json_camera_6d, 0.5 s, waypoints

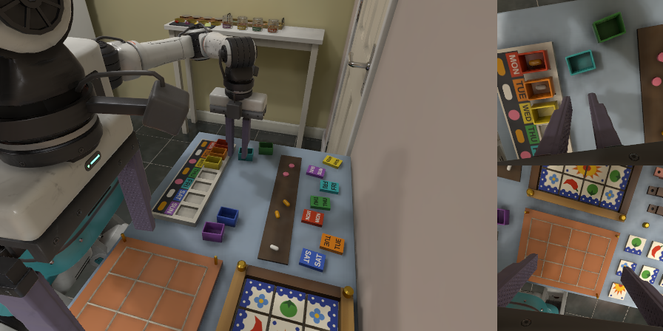R -141 113 304, -3 78 62, -14 61 -78, 128. L -29 -37 765, -4 79 62, 97 18 -17, 26. Base. Camera 504, 3 -78 -62
{"right": {"position": [-0.141, 0.113, 0.304], "rotation": [0.990, 0.108, -0.093, -0.140, 0.610, -0.780], "gripper": 0.128}, "left": {"position": [-0.029, -0.037, 0.765], "rotation": [0.244, -0.592, 0.768, 0.969, 0.178, -0.171], "gripper": 0.026}, "base": [0.000, 0.000, 0.000]}

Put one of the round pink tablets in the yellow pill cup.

{"right": {"position": [-0.142, 0.113, 0.304], "rotation": [0.990, 0.108, -0.092, -0.139, 0.611, -0.780], "gripper": 0.128}, "left": {"position": [0.095, -0.030, 0.779], "rotation": [0.244, -0.595, 0.766, 0.969, 0.175, -0.174], "gripper": 0.026}, "base": [0.000, 0.000, 0.000]}
